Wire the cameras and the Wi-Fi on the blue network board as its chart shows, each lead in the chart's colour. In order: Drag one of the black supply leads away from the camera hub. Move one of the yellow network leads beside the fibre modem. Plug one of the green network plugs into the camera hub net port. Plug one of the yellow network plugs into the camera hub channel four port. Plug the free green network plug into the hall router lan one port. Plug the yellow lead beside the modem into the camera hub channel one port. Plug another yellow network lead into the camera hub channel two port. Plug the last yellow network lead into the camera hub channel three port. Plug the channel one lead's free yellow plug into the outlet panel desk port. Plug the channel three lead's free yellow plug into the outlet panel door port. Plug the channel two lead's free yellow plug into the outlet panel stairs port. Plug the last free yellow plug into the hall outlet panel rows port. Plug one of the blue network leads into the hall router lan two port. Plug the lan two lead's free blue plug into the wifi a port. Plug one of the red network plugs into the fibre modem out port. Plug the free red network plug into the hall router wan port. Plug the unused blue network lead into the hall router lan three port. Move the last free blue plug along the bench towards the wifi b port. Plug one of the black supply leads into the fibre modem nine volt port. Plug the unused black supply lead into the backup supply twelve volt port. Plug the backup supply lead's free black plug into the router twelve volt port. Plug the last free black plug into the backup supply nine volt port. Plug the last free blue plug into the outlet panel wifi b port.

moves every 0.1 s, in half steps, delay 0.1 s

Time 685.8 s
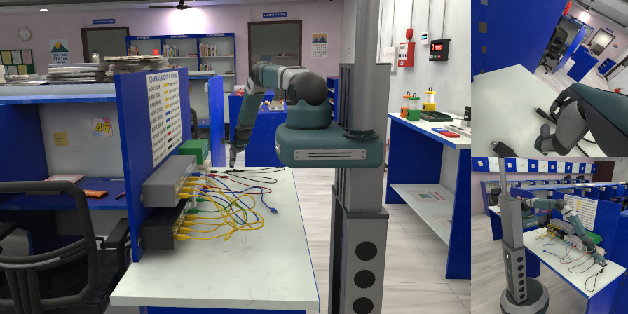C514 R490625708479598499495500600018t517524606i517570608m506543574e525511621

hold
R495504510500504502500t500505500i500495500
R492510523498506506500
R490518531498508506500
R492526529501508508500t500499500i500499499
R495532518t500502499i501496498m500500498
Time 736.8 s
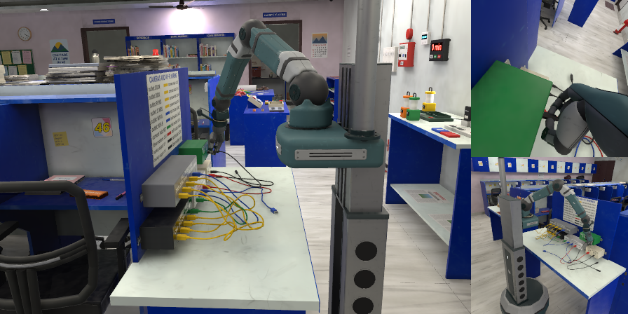C514 R469597660465585461528549583000t515537605i519558606m506545563e514476602

hold
hold
R490498503502498500500
hold
hold
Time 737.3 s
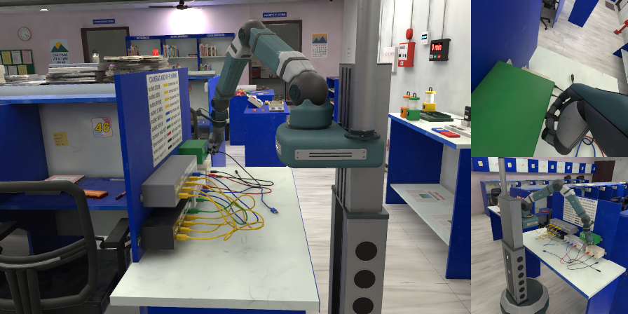C514 R468597660465585461527549583000t514538605i518558607m506545563e514476602

hold
R494500502
R498500502500500500500t508518489m500501499
R502498502
R504498502500500500500
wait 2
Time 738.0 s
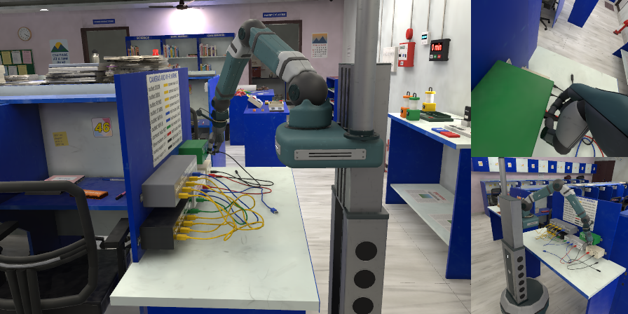C514 R469597660465585461528549583000t516537605i519558607m506546562e515475602

R502498502
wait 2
Rt505515492i503487493
Rt502505498i501495498
Rt500499500i500501500
R500500500t500497500i500503500
Rt500496499i499504499
hold
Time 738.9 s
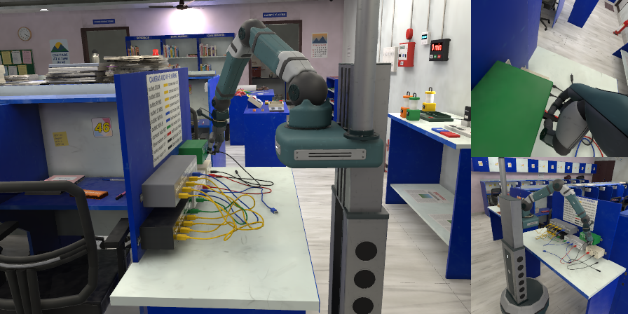C514 R469597660465585461528549583004t516534606i518560607m506546562e515475602

Rt500498500i500502500
Rt501499501m500499505
Rt501499501i500501501m500499506
R504490504t501499501m500500506
R510480505500502500500i500501501m500500506
